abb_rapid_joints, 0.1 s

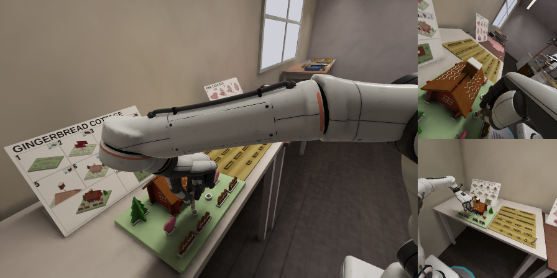R joints -26 21 80 -77 120 76, 600 104 93, 0 -5 -100, 0 -100 5, 1, tips 21 55 176, 34 75 178, 9 79 177, -14 61 80, -31 60 73. Torso joints 333. Base. Camera 316 404 482, 51 -73 -46, -83 -55 -5
MoveAbsJ [-25.8,21.3,80.1,-76.5,119.8,76.2], vmax, fine, tool0;
g_MoveTo 1.1;
Set_thumb [21.4,54.8,176.0];
Set_index [33.7,75.3,177.6];
Set_middle [8.9,78.9,177.3];
Set_ring [-14.2,60.7,79.6];
Set_little [-31.2,59.9,72.5];
Set_torso [333.1];
Set_base [0.0,0.0,0.0];

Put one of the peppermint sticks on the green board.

MoveAbsJ [-25.6,21.2,80.3,-76.4,119.6,76.3], vmax, fine, tool0;
g_MoveTo 0.0;
Set_thumb [20.6,60.3,174.5];
Set_index [32.8,74.4,177.7];
Set_middle [8.8,75.0,175.4];
Set_ring [-14.8,60.6,79.0];
Set_little [-30.6,59.8,72.5];
Set_base [0.2,-0.1,0.0];
